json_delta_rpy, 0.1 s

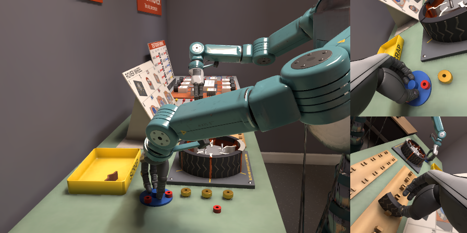R 493 -356 94, 0 1 -100, 1 100 1, 24, tips 15 27 125, 24 66 125, 7 66 125. L 564 232 8, 0 0 -100, -59 81 0, 23, tips 15 -28 124, 23 -66 125, 6 -65 125. Base. Camera 421 888 387, 13 -95 -27, -99 -13 -2

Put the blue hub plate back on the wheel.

{}
